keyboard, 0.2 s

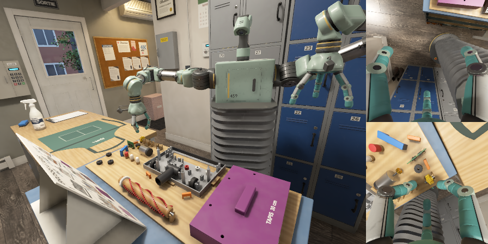R -264 336 881, 0 100 0, 25 0 97, 48, tips 0 -32 147, 28 16 147, -27 16 146. L 450 158 570, 0 100 0, -100 0 4, 142, tips 0 82 147, 71 -41 147, -71 -41 147. Base. Camera 445, -2 34 94, 100 7 0

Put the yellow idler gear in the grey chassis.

R> a3 f17 w5 q2
